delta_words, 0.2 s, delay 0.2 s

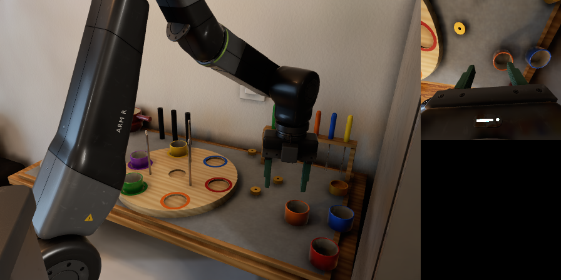R 166 410 644, -1 100 0, 98 1 -21, 68. Base. Camera 511, 0 42 91, 100 1 0

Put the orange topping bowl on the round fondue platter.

R right 30 down 26 near 17 tipaway 0 B500500500
